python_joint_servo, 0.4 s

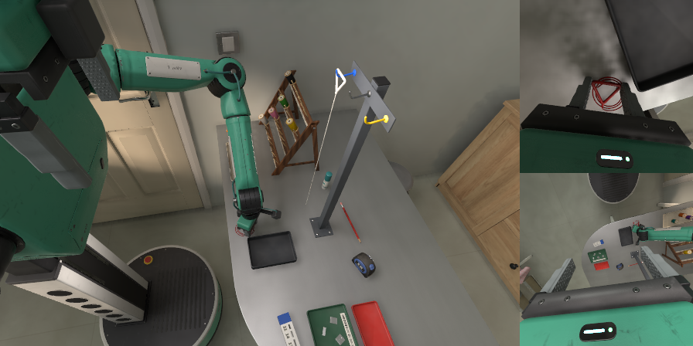R joints 153 39 -97 114 -32 101 -103, 318 -141 752, 0 0 -100, 0 100 0, 110. L joints 72 20 -126 91 -113 51 -125, 476 90 14, 0 0 -100, -51 -86 0, 48. Torso joints 811. Camera 461 -351 934, 6 60 -80, 99 -11 0
right.servo_j([2.668, 0.688, -1.700, 1.982, -0.565, 1.755, -1.804])
right.gripper.move(0.110)
left.servo_j([1.265, 0.341, -2.196, 1.591, -1.968, 0.887, -2.185])
left.gripper.move(0.048)
torso.move(0.811)

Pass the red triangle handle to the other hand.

right.servo_j([2.615, 0.710, -1.729, 1.973, -0.536, 1.702, -1.757])
right.gripper.move(0.058)
left.servo_j([1.333, 0.403, -2.178, 1.718, -2.002, 0.888, -2.161])
left.gripper.move(0.038)
